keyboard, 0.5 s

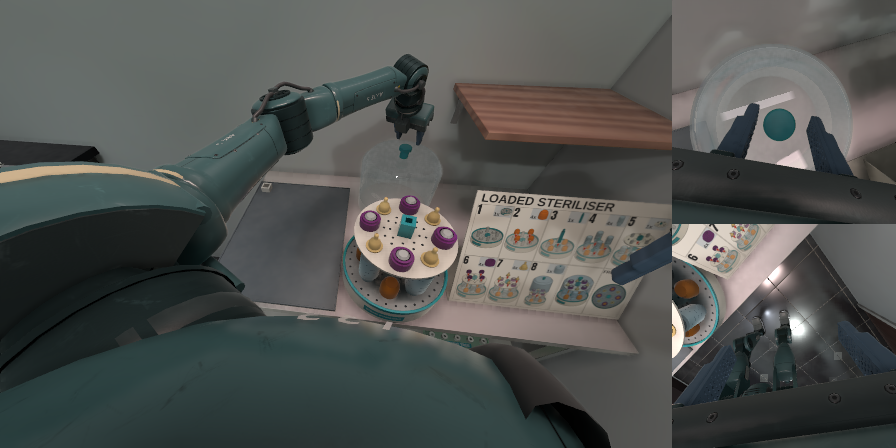R 394 239 97, 0 100 0, 80 0 -59, 110. L 217 329 633, 30 87 40, 80 0 -60, 52. Base. Head 36 49. Camera 597, 0 75 66, 100 0 0

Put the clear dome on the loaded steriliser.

L> f36 w1
